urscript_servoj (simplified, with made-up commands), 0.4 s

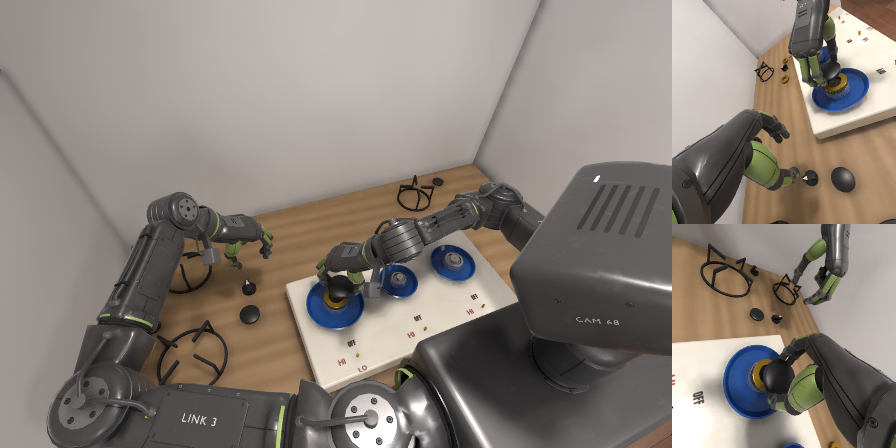R joints 76 9 -81 116 49 -82 59, 358 119 137, 0 -1 -100, 71 71 0, 53, tips 15 13 124, 24 81 125, 6 81 125, -10 43 56, -22 42 51. L joints 83 66 -76 92 116 -73 -53, 471 292 177, 0 -1 -100, -25 97 -1, 47, tips 15 -16 124, 23 -78 126, 6 -78 125, -10 -40 66, -21 -39 60. Torso joints 452. Base. Camera -8 299 799, 61 -27 -74, -37 -93 3
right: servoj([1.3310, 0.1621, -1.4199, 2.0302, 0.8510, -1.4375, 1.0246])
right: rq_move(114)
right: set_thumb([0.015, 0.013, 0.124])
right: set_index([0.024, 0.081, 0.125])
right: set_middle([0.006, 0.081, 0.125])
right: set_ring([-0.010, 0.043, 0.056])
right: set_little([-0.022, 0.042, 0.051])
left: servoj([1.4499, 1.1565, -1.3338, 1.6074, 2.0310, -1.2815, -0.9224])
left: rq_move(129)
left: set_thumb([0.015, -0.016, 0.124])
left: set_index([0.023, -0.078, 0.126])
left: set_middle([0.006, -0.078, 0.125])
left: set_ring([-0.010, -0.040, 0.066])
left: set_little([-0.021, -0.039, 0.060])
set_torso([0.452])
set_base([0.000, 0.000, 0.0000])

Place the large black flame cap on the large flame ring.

right: servoj([1.3112, 0.1208, -1.4464, 2.0066, 0.8074, -1.4315, 1.0476])
right: rq_move(152)
right: set_thumb([0.015, 0.027, 0.123])
right: set_index([0.023, 0.074, 0.124])
right: set_middle([0.006, 0.074, 0.124])
right: set_ring([-0.010, 0.044, 0.055])
right: set_little([-0.021, 0.042, 0.051])
left: servoj([1.4513, 1.1555, -1.3335, 1.6082, 2.0306, -1.2824, -0.9202])
left: rq_move(130)
left: set_thumb([0.015, -0.015, 0.124])
